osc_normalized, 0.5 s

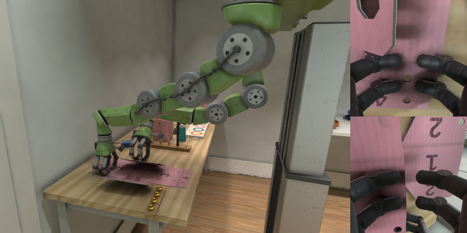R 482 3 66, -4 64 -76, -4 76 64, 16, tips 18 -16 131, 18 16 130, -18 16 131, -18 -16 131. L 633 11 -8, 0 -1 -100, -5 100 -1, 16, tips 18 16 131, 18 -16 131, -18 -16 131, -18 16 131. Base. Camera 74 786 487, 29 -92 -25, -95 -30 2

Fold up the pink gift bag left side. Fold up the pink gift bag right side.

[0.015, -0.210, 0.178, -0.136, -0.012, -0.002, 0.73, 0.000, 0.000, 0.000, 0.000, 0.000, 0.000, 0.000, 0.000, 0.000, 0.000, -0.001, -0.004, 0.000, 0.000, 0.000, 0.000, 0.000, 0.000, 0.72, 0.000, 0.000, 0.000, 0.000, 0.000, 0.000, 0.000, 0.000, 0.000, 0.000, 0.000, 0.000, 0.000, 0.000, 0.000]
